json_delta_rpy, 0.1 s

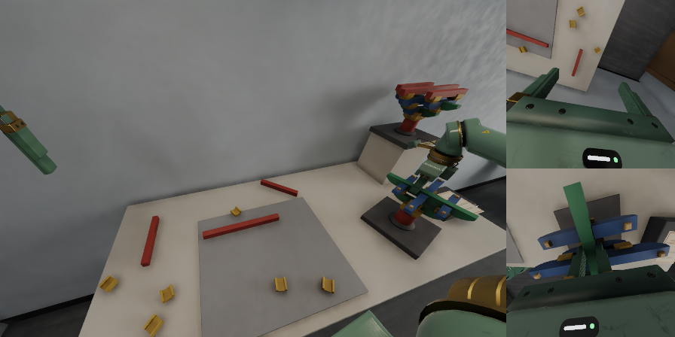R 307 -725 185, 1 -1 -100, 16 -99 1, 19. L 471 249 440, 0 0 -100, 0 100 0, 110. Base. Head -23 38. Camera 140 -34 603, 73 -31 -62, -39 -92 0

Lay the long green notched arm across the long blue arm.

{"right": {"position": {"x": 0.1, "y": 0.0, "z": -1.4}, "grip": 0.00}}
